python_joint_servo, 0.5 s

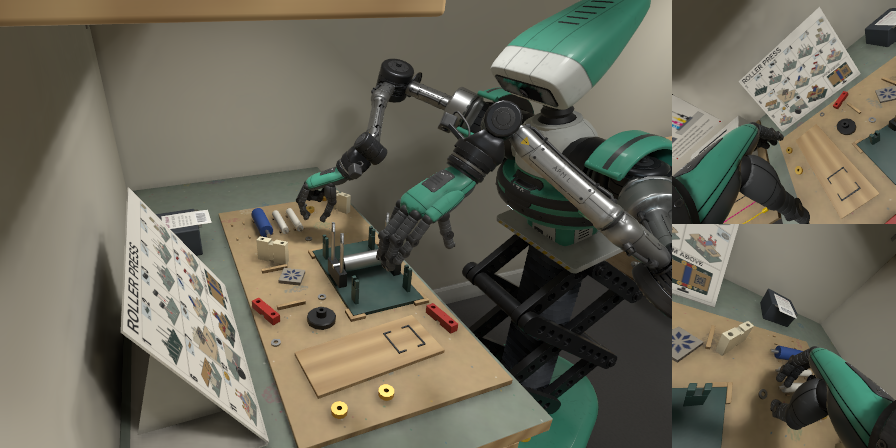R joints 133 49 -124 116 55 -76 105, 577 -219 881, 14 -4 -99, 85 -51 14, 25, tips 15 27 124, 23 67 125, 6 67 125, -10 40 66, -21 39 60. L joints 93 55 -48 108 66 -97 42, 558 236 1040, 0 0 -100, -100 0 0, 96, tips 15 12 123, 21 -106 124, 4 -106 125, -12 -107 122, -28 -104 102. Torso joints 160. Base. Camera 898 767 1415, -31 -82 -47, -94 35 1
right.servo_j([2.317, 0.860, -2.171, 2.029, 0.966, -1.323, 1.827])
right.gripper.move(0.025)
right.move_thumb(0.015, 0.027, 0.124)
right.move_index(0.023, 0.067, 0.125)
right.move_middle(0.006, 0.067, 0.125)
right.move_ring(-0.010, 0.040, 0.066)
right.move_little(-0.021, 0.039, 0.060)
left.servo_j([1.627, 0.966, -0.845, 1.885, 1.159, -1.697, 0.728])
left.gripper.move(0.096)
left.move_thumb(0.015, 0.012, 0.123)
left.move_index(0.021, -0.106, 0.124)
left.move_middle(0.004, -0.106, 0.125)
left.move_ring(-0.012, -0.107, 0.122)
left.move_little(-0.028, -0.104, 0.102)
torso.move(0.160)
base.move(0.000, 0.000, 0.000)

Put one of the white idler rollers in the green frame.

right.servo_j([2.244, 1.304, -2.158, 1.956, 0.883, -0.752, 1.018])
right.gripper.move(0.026)
right.move_thumb(0.015, 0.026, 0.124)
right.move_index(0.024, 0.067, 0.126)
right.move_middle(0.006, 0.068, 0.125)
left.servo_j([1.642, 0.966, -0.846, 1.883, 1.165, -1.704, 0.727])
torso.move(0.157)
